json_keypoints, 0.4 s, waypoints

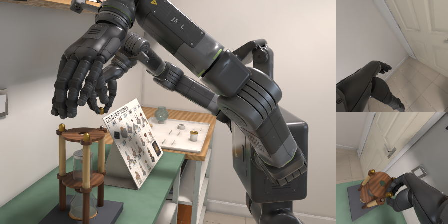R 554 41 350, 3 1 -100, 89 46 3, 9, tips 15 34 124, 24 59 125, 6 57 125, -10 43 56, -22 42 51. L 520 483 466, 0 0 -100, -47 -88 0, 96, tips 15 12 123, 21 -106 124, 4 -106 125, -13 -107 122, -28 -104 102. Base. Camera 404 1073 597, -5 -97 -23, -100 4 6
{"right": {"points": [550.1, 40.5, 470.4, 541.3, 34.5, 350.0, 567.2, 47.9, 351.0], "thumb": [15.1, 33.6, 123.9], "index": [24.0, 59.0, 124.8], "middle": [6.3, 56.6, 125.0], "ring": [-10.4, 42.8, 55.9], "little": [-21.9, 41.7, 51.2]}, "left": {"points": [520.0, 483.6, 585.7, 492.8, 432.4, 465.7, 547.6, 534.6, 465.7], "thumb": [15.1, 12.0, 123.1], "index": [21.1, -105.7, 124.2], "middle": [4.0, -106.2, 125.3], "ring": [-12.5, -106.9, 121.6], "little": [-28.1, -104.4, 102.2]}, "base": [0.0, 0.0, 0.000]}

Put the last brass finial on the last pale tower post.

{"right": {"points": [549.0, 38.1, 466.8, 544.3, 34.3, 346.6, 562.1, 43.6, 347.3], "thumb": [17.2, 51.4, 117.0], "index": [22.0, 49.6, 121.3], "middle": [5.8, 47.9, 121.0], "ring": [-10.6, 42.9, 55.8], "little": [-21.3, 41.1, 51.3]}, "left": {"points": [519.2, 482.1, 586.8, 492.1, 431.1, 466.7, 546.9, 533.4, 467.0]}, "base": [0.0, -0.1, 0.000]}
